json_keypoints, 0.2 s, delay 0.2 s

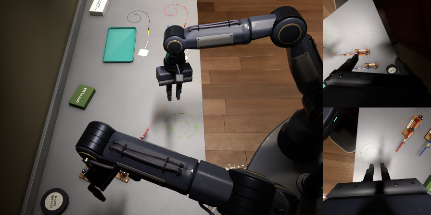R 501 41 159, -10 21 -97, 68 73 8, 20. L 454 398 234, 0 0 -100, 0 100 0, 110. Camera 165 536 1011, 34 -43 -84, -82 -57 -5
{"right": {"points": [513.4, 16.6, 275.5, 487.7, 26.9, 157.1, 514.6, 55.7, 160.3]}, "left": {"points": [453.7, 398.0, 353.6, 453.6, 462.8, 233.5, 453.5, 332.8, 233.7]}}

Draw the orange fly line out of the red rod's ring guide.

{"right": {"points": [535.1, 34.1, 240.1, 506.6, 59.6, 124.7, 540.7, 79.6, 127.5]}, "left": {"points": [453.7, 397.8, 353.6, 453.6, 462.7, 233.5, 453.6, 332.7, 233.6]}}
